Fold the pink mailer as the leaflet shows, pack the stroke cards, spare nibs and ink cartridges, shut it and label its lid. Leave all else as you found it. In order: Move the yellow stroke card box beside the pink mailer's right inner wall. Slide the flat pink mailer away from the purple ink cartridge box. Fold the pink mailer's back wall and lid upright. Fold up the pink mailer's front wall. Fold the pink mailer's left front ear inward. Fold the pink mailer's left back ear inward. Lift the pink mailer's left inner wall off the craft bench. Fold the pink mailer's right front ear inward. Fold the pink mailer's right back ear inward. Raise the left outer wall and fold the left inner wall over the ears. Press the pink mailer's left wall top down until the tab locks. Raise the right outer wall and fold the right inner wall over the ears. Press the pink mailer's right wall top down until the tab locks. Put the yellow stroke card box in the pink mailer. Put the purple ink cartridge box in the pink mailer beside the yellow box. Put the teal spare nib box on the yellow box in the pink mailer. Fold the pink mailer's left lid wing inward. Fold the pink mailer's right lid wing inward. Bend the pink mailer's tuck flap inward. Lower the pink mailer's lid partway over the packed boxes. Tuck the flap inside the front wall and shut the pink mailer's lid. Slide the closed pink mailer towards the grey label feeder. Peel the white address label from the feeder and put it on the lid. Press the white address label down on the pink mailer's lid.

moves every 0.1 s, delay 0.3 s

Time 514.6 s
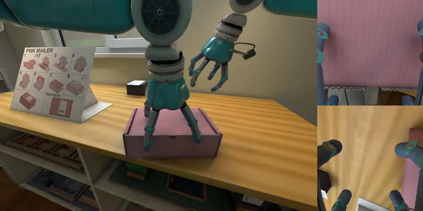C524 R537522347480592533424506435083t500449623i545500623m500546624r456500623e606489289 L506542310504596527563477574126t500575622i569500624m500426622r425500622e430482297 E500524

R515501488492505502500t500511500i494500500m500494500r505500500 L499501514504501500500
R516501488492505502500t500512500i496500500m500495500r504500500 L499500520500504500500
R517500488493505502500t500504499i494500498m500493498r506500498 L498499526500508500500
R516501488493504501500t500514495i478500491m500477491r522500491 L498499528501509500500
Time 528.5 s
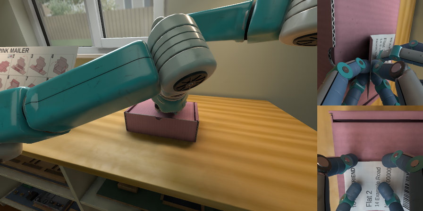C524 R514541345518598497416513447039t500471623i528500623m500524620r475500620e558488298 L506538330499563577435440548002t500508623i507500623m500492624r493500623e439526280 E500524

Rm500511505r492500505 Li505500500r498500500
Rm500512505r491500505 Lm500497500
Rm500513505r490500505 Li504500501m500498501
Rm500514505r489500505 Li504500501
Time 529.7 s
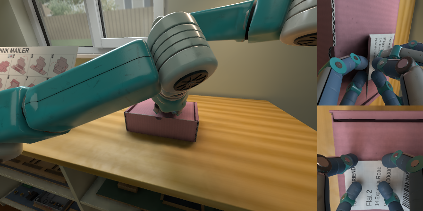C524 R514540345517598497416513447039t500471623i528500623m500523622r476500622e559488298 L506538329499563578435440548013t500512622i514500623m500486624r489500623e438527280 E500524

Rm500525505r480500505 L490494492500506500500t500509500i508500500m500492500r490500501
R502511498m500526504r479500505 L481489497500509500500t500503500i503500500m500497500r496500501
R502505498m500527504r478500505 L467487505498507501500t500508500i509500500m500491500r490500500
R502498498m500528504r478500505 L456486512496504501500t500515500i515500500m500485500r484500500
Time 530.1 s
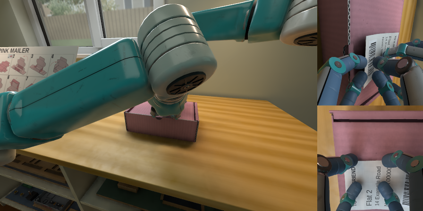C524 R514540345517598497416513447039t500471623i528500623m500524622r475500622e559487298 L504537324503563577438441551020t500517623i516500623m500483623r484500623e434528279 E500524

R501492498r479500504 L452486516495503501500t500523500i523500500m500477500r477500500
R499488495m500515501r485500502 L452485516496503502500t500522500i523500500m500478500r477500500
R495491479m500491499r492500500 L452484514496503502500
R492497464m500481497r511500497e520501502 L456486512496503502500m500492499r492500499e464490493
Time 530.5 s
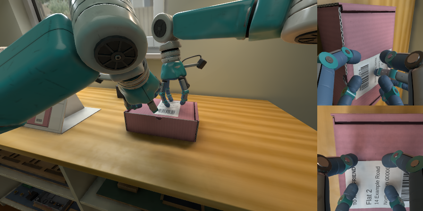C524 R515538344518598496416513447058t500471623i528500623m500543626r465500626e559487298 L489532327508566574443442558043t500529624i527500623m500472624r472500624e421526279 E500524

R494504472m500481497r516500496e514499501 L473491508
R498509490r514500497e504500500
R500512498e500504499 L500499500500500500500
R500511499
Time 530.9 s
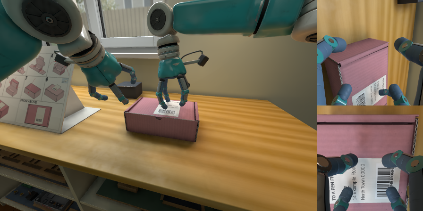C524 R513537334519598496416514447050t500471623i528500623m500534624r464500625e565486298 L469526333510571570447444564079t500547624i546500623m500454623r454500623e402521277 E500524

R500507498r502500500
R501504498m500499500
R501493498
R503481498499500500500t500495500i506500500m500505500r494500501
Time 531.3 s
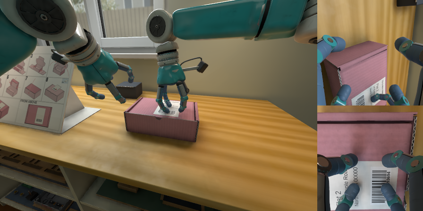C524 R512540334518598497416514448045t500471623i528500623m500529623r471500622e565487298 L468526333510571570447444564080t500547624i547500623m500454623r454500623e402521277 E500524

R509473495502502501500t500487500i514500500m500513500r485500500
R518474490504504503500t500483500i517500500m500517500r482500500e531485502
R531481485507506505500t500488500i513500500r487500500e552483498
R540489479509508507500
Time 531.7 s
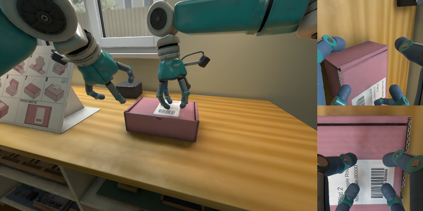C524 R514534333518598497415514449055t500466623i533500623m500534623r466500623e568484299 L468526333510571570447444564080t500547624i547500623m500454623r454500623e402521277 E500524

R544493475510509508500
R545493476511509508500
R544493476511509507500
R541493477509508507500
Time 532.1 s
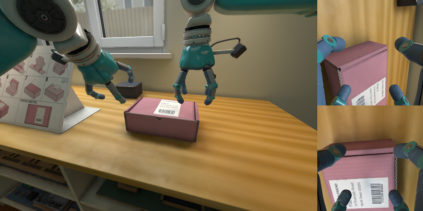C524 R530528325508599509409511461079t500454623i546500623m500546623r454500623e594480295 L468526333510571570447444564080t500547624i547500623m500454623r454500623e402521277 E500524

R525495486505505504500
R508498495
hold
hold
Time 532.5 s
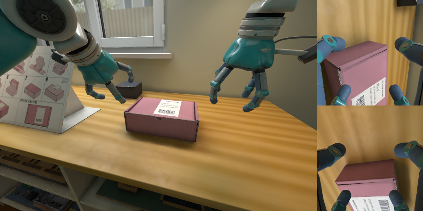C524 R546526317500598521404506472079t500454623i546500623m500546623r454500623e613480286 L468526333510571570447444564080t500547624i547500623m500454623r454500623e402521277 E500524

hold
hold
hold
hold
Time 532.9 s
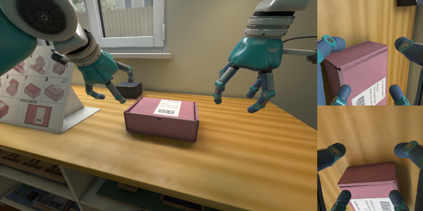C524 R547526317500598521404506473079t500454623i546500623m500546623r454500623e616480284 L468526333510571570447444564080t500547624i547500623m500454623r454500623e402521277 E500524

hold
hold
hold
hold
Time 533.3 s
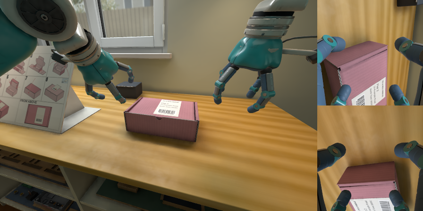C524 R546526317500598521404506473079t500454623i546500623m500546623r454500623e616480284 L468526333510571570447444564080t500547624i547500623m500454623r454500623e402521277 E500524

hold
hold
hold
hold
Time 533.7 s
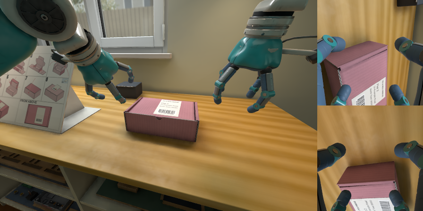C524 R546526317500598521404506472079t500454623i546500623m500546623r454500623e616480284 L469526333510571570447444564080t500547624i547500623m500454623r454500623e402521277 E500524

done
